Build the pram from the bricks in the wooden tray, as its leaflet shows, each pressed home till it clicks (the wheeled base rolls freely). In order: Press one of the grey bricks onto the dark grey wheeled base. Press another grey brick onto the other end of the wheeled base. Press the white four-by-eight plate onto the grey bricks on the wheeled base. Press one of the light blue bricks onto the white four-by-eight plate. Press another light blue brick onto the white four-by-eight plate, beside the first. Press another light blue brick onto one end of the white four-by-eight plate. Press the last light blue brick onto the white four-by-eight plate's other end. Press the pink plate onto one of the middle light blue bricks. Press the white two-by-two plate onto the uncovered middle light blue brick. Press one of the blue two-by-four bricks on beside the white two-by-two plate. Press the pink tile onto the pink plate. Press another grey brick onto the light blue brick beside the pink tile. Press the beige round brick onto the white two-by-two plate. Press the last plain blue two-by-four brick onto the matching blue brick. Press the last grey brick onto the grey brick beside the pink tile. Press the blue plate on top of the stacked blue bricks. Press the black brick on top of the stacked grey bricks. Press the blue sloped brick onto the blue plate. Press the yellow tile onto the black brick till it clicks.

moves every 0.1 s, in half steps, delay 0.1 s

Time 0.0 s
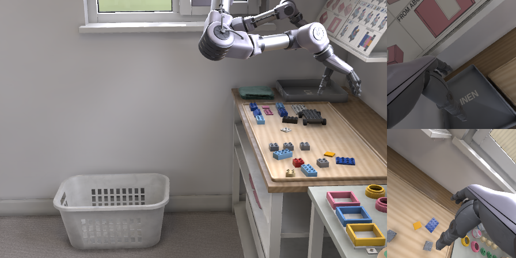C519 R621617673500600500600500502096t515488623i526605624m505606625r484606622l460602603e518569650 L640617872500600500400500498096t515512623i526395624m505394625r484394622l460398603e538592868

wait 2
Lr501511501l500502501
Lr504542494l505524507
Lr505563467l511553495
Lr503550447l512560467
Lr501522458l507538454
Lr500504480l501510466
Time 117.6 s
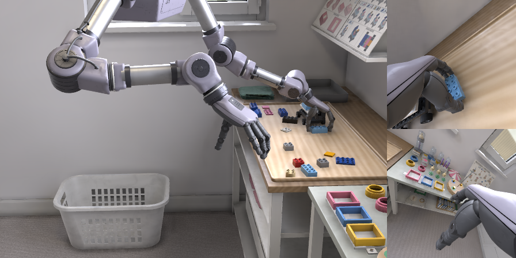C519 R528617550500600500595500468096t515488623i526605624m505606625r484606622l460602603e423569563 L627675745500600500400500491068t515495624i524411626m505412625r489460566l473462559e528594739

Lt500495500i500504500m500505500
Lt500499500i500504500m500501500
Li500504500
Lt500493500i500502500m500503499
Lt501475497i499510499m500512498r500500498l500500498
Lt503460491i499518498m500519496r500500497
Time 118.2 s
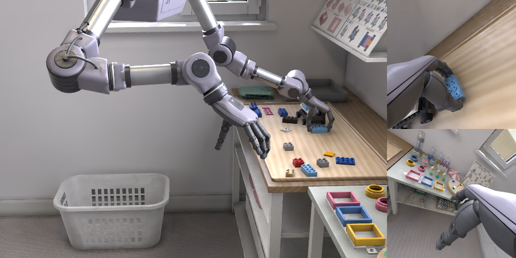C519 R528617550500600500595500468096t515488623i526605624m505606625r484606622l460602603e423569563 L627675745500600500400500491061t515492624i524416626m505415625r489460566l473462559e528594739

Lt504456488i498521497m500522495l500500497
L500498500t504456487i498523496m500523494r500500497
L500482500r500500497l500500498
L500460504l500500498
L500440518r500500497l500500498
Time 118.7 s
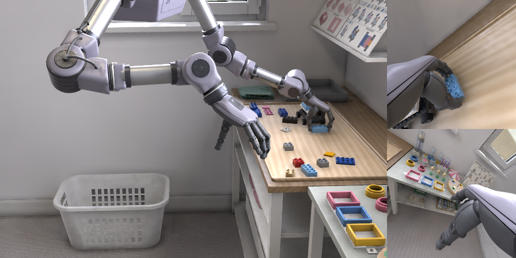C519 R528617550500600500595500468096t515488623i526605624m505606625r484606622l460602603e423569563 L627673745500600500400500491057t514488624i524416625m505416625r489460561l473462556e527595740

L502428532
L502430550499502502500t505457487r500499497l500499498
L501436565
L501452572500502500500
L501468568500504500500r500499499l500499499
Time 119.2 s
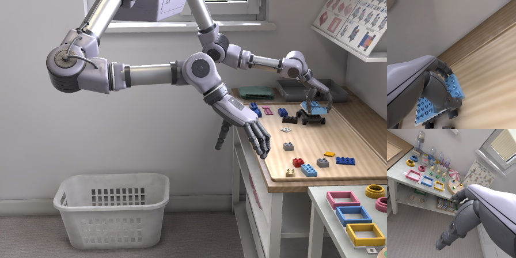C519 R528617550500600500595500468096t515488623i526605624m505606625r484606622l460602603e423569563 L627656755500600500400500492057t514488624i524416625m505416625r488459557l473461553e522593754

L501486552
L501500534
L501506516
Lt506457487r500499499l500499499
hold
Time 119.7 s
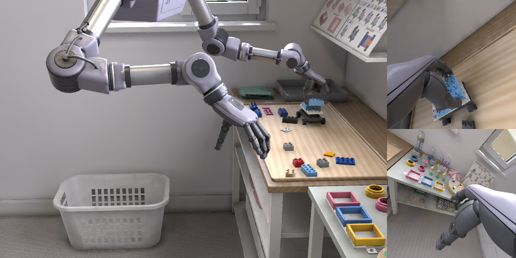C519 R528617550500600500595500468096t515488623i526605624m505606625r484606622l460602603e423569563 L627653767500600500400500494057t514488624i524416625m505416625r488458556l472461552e523589763

hold
hold
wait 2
L501500498
hold
hold
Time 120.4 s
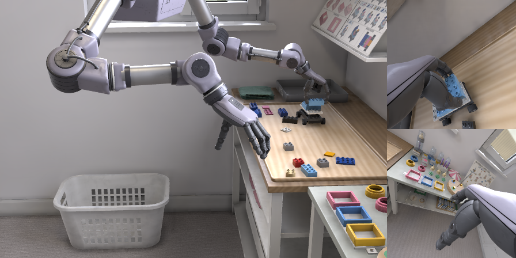C519 R528617550500600500595500468096t515488623i526605624m505606625r484606622l460602603e423569563 L627653767500600500400500494057t516488624i524416625m505416625r488457555l472460551e523589763

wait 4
L497506501499502497500
L497512501
L497518501498502499500
L501520498
L500518500
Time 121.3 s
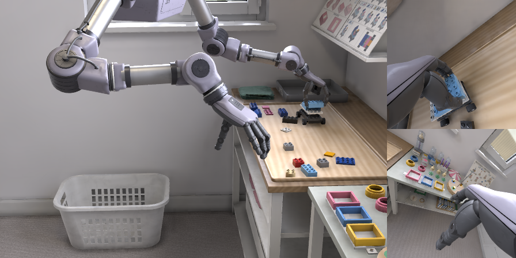C519 R528617550500600500595500468096t515488623i526605624m505606625r484606622l460602603e423569563 L627656767501600499400501495057t516488624i524416625m505416625r488457555l472460551e523589763

L499516502
L498512504
L501508503
L501504503
L500502500
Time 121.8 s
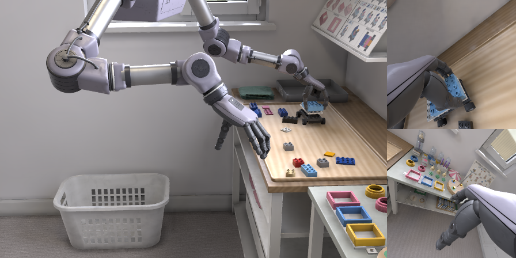C519 R528617550500600500595500468096t515488623i526605624m505606625r484606622l460602603e423569563 L627659768501600499400501495057t516488624i524416625m505416625r488457555l472460551e524590761

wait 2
L499500502
L499502502t503457487
L499504502
L500504500
L500504500
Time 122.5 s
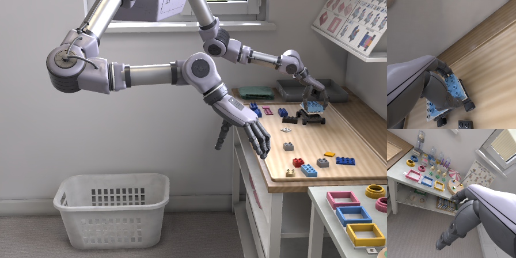C519 R528617550500600500595500468096t515488623i526605624m505606625r484606622l460602603e423569563 L627660768501600499400501495057t515488624i524416625m505416625r488457555l472460551e524590761

L500506500
L496512498
L493518496
L491522495
L487526495501500503500
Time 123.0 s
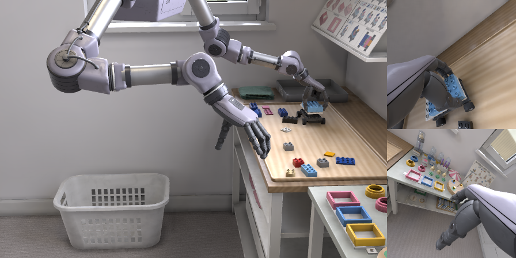C519 R528617550500600500595500468096t515488623i526605624m505606625r484606622l460602603e423569563 L627660768501600499400501495057t514489624i524417625m505417625r488457555l472460551e524590760

L487526495
hold
hold
L485528499498500504500
L481534497
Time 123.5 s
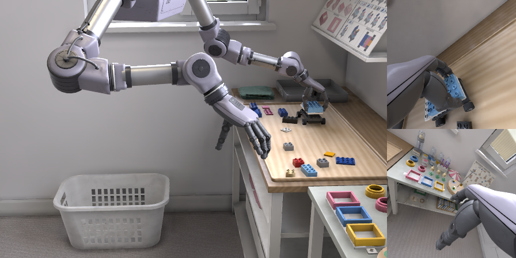C519 R529617550500600500595500468096t515488623i526605624m505606625r484606622l460602603e423569563 L627661768501600500400501495057t514489624i524417625m505417624r488457555l472460551e524590760

L481534497
L481530497
L489514499
L496500503499500502500
L498498504500500500500
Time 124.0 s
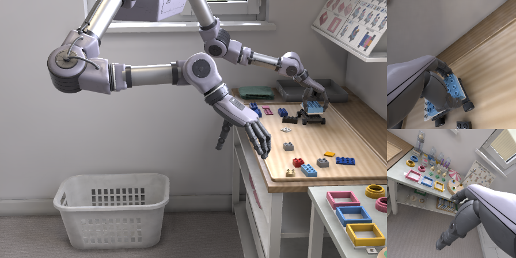C519 R529617550500600500595500468096t515488623i526605624m505606625r484606622l460602603e423569563 L627661768501600499400501495057t514489624i524417625m505417624r488457555l472460551e524590760

hold
hold
hold
Lt502476496i499511499m500512498
Lt500501500i500501500m500501500
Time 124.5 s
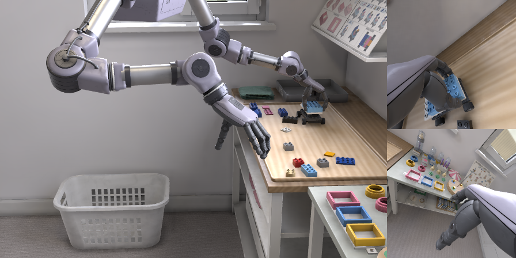C519 R528617550500600500595500468096t515488623i526605624m505606625r484606622l460602603e423569563 L626661768501600499400501495057t514489624i524417625m505417625r488457555l472460551e524590760

Li500499500m500499500
hold
Lt500499500i500499500m500499500
Lt500499500i500499500m500499500
Lt501503500i500495500m500495500r500500501
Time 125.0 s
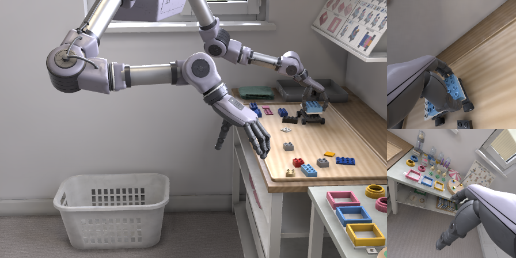C519 R528617550500600500595500468096t515488623i526605624m505606625r484606622l460602603e423569563 L626661768501600499400501495062t513492624i524415625m505415625r488457555l472460551e524590760

Lt501508500i501492500m500492500r500502505l500501504
Lt502509500i501492500m500491500r500501505l501503505
Lt501504500i500496500m500495500r500501505l501502506
Li500500501m500499500r500501505l500501504
Lt500498500i500502500m500502500r500501505l500500503
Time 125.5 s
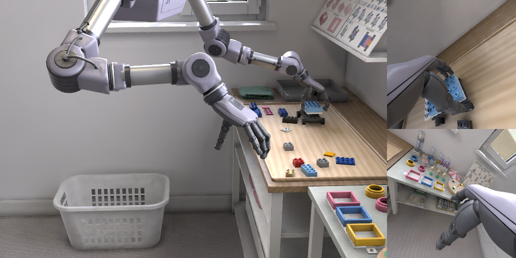C519 R528617550500600500595500468096t515488623i526605624m505606625r484606622l460602603e423569563 L627661768501600499400501495079t515500624i525407625m505405625r488459561l473462557e524590760

Lm500503500r500501504l500500502
hold
hold
L500498500
L500492500
L500482500
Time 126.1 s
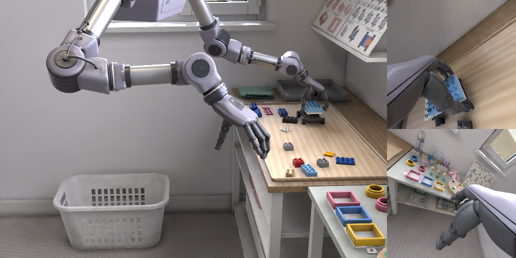C519 R528617550500600500595500468096t515488623i526605624m505606625r484606622l460602603e423569563 L627660768501600499400501495075t515498624i525409625m505408625r489460566l473462559e524590760

L500472500
L500466500
L500472500
L500486500
hold
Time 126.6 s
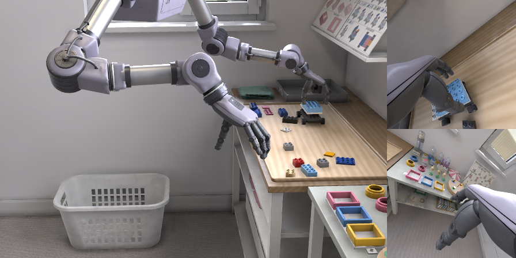C519 R528617550500600500595500468096t515488623i526605624m505606625r484606622l460602603e423569563 L627653768501600499400501495075t515498624i525409625m505408625r489460566l473462559e522589764

hold
hold
B501497499
B504490496
B510479492
B515467487
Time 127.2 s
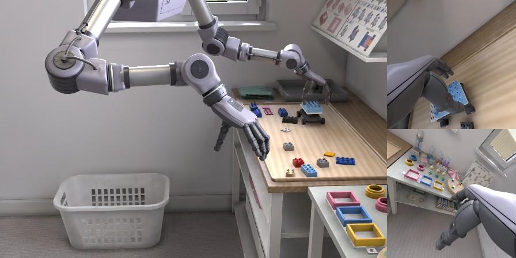C519 R527617547500600500595500468096t515488623i526605624m505606625r484606622l460602603e423569561 L627653764501600499400501496075t515498624i525409625m505408625r489460566l473462559e523589762

B519457484
B522450481
B525446479
B526442478
B526442478
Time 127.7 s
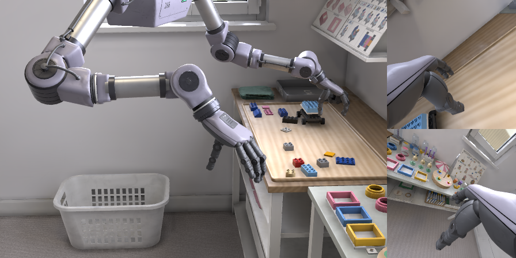C519 R521617514500600500592500461096t515488623i526605624m505606625r484606622l460602603e417569539 L635653725501600499400501503075t515498624i525409625m505408625r489460566l473462559e530589733

B526442478
B525445479
B521453482
B518461485
B514470489
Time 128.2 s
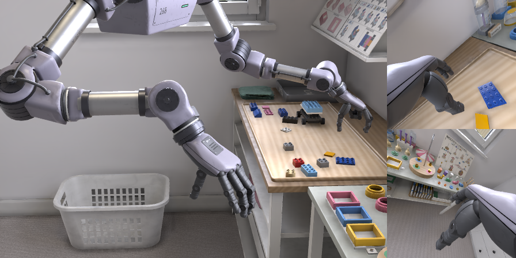C519 R511617479500600500589500454096t515488623i526605624m505606625r484606622l460602603e409569510 L641653680501600499401501510075t515498624i525409625m505408625r489460566l473462559e537589695

B509480492
B504491496
hold
hold
hold
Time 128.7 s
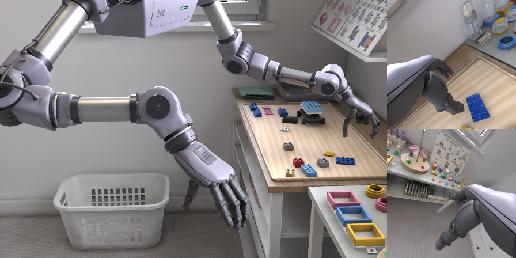C519 R508617471500600500588500453096t515488623i526605624m505606625r484606622l460602603e406569502 L642653669501600499401501512075t515498624i525409625m505408625r489460566l473462559e538589683

hold
hold
L489492495500488500500i500499500m500499500
L478484486500474500500
L469488482500466500500
L469494482500464500500
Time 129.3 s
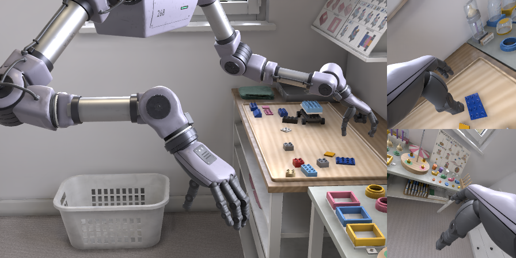C519 R508617471500600500588500453096t515488623i526605624m505606625r484606622l460602603e406569502 L639652668501600499400501503075t515498624i525408625m505408625r489460566l473462559e535590683

L469498482500462500500
L467500481502462501500
L467500481502462501500
L469502482500464500500
L469504482499464502500
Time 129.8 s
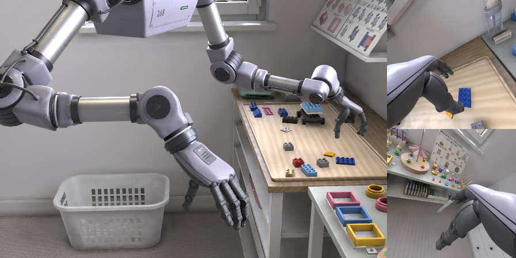C519 R508617471500600500588500453096t515488623i526605624m505606625r484606622l460602603e406569502 L631651663501600500405501468076t515498624i525408625m505407625r489460566l473462559e528595677

L469504482499464502500
L468502479500462500500
L467504481502462501500
L469506482502464501500
L469508482502464501500
